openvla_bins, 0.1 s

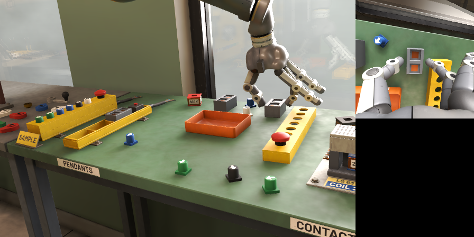R 278 -55 1085, 29 83 48, 86 0 -51, 56, tips 0 -41 176, 30 122 159, 0 39 178, -30 122 159. Base. Camera 371, -10 -94 -32

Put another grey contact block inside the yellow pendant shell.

128 128 128 128 128 128 95 128 128 128 128 128 128 128 128 128 128 128 128 128 128 128
